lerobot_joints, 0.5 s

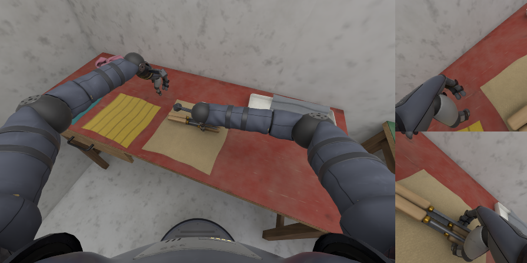R joints 66 16 -91 85 30 -83 97, 583 -36 819, 0 0 -100, 94 -34 0, 40, tips 15 19 124, 24 74 126, 7 75 125, -10 42 57, -22 41 52. L joints 75 26 -82 54 73 -47 8, 738 171 892, -1 0 -100, -93 37 1, 28, tips 15 -25 124, 23 -68 125, 6 -68 125, -10 -40 66, -21 -39 60. Torso joints 704. Base. Head 0 54. Camera 123 0 1406, 58 0 -81, 0 -100 0
{"right_j1.pos": 65.7, "right_j2.pos": 16.0, "right_j3.pos": -90.9, "right_j4.pos": 85.2, "right_j5.pos": 29.8, "right_j6.pos": -83.5, "right_j7.pos": 96.6, "right_grip.pos": 42, "right_thumb_x.pos": 15.2, "right_thumb_y.pos": 19.2, "right_thumb_z.pos": 124.1, "right_index_x.pos": 24.1, "right_index_y.pos": 74.2, "right_index_z.pos": 125.5, "right_middle_x.pos": 6.7, "right_middle_y.pos": 75.0, "right_middle_z.pos": 124.9, "right_ring_x.pos": -9.7, "right_ring_y.pos": 41.9, "right_ring_z.pos": 57.3, "right_little_x.pos": -21.8, "right_little_y.pos": 41.4, "right_little_z.pos": 52.2, "left_j1.pos": 75.0, "left_j2.pos": 25.6, "left_j3.pos": -81.8, "left_j4.pos": 53.6, "left_j5.pos": 73.3, "left_j6.pos": -46.8, "left_j7.pos": 8.1, "left_grip.pos": 29, "left_thumb_x.pos": 14.8, "left_thumb_y.pos": -25.2, "left_thumb_z.pos": 124.1, "left_index_x.pos": 23.4, "left_index_y.pos": -68.2, "left_index_z.pos": 125.2, "left_middle_x.pos": 6.0, "left_middle_y.pos": -68.5, "left_middle_z.pos": 125.2, "left_ring_x.pos": -10.1, "left_ring_y.pos": -39.9, "left_ring_z.pos": 66.4, "left_little_x.pos": -21.2, "left_little_y.pos": -39.0, "left_little_z.pos": 59.7, "t1.pos": 703.5, "forward.pos": 0.0, "left.pos": 0.0, "turn_left.pos": 0.0, "pan.pos": 0.0, "tilt.pos": 54.3}

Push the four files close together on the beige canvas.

{"right_j1.pos": 65.9, "right_j2.pos": 16.0, "right_j3.pos": -91.6, "right_j4.pos": 85.7, "right_j5.pos": 30.2, "right_j6.pos": -84.6, "right_j7.pos": 98.9, "right_grip.pos": 27, "right_thumb_x.pos": 16.0, "right_thumb_y.pos": 25.5, "right_thumb_z.pos": 123.1, "right_index_x.pos": 23.8, "right_index_y.pos": 70.3, "right_index_z.pos": 125.0, "right_middle_x.pos": 6.6, "right_middle_y.pos": 72.3, "right_middle_z.pos": 124.2, "right_ring_x.pos": -9.8, "right_ring_y.pos": 42.1, "right_ring_z.pos": 57.1, "right_little_x.pos": -21.5, "right_little_y.pos": 41.4, "right_little_z.pos": 52.1, "left_j1.pos": 74.9, "left_j2.pos": 25.6, "left_j3.pos": -81.8, "left_j4.pos": 53.6, "left_j5.pos": 73.3, "left_j6.pos": -46.8, "left_j7.pos": 8.1, "left_grip.pos": 29, "left_thumb_x.pos": 14.9, "left_thumb_y.pos": -24.9, "left_thumb_z.pos": 124.2, "left_index_x.pos": 23.4, "left_index_y.pos": -68.3, "left_index_z.pos": 125.2, "left_middle_x.pos": 6.0, "left_middle_y.pos": -68.5, "left_middle_z.pos": 125.1, "left_ring_x.pos": -10.2, "left_ring_y.pos": -39.9, "left_ring_z.pos": 66.3, "left_little_x.pos": -20.9, "left_little_y.pos": -39.0, "left_little_z.pos": 59.7, "t1.pos": 704.4, "forward.pos": -0.1, "left.pos": 0.0, "turn_left.pos": 0.0, "pan.pos": -0.1, "tilt.pos": 54.3}
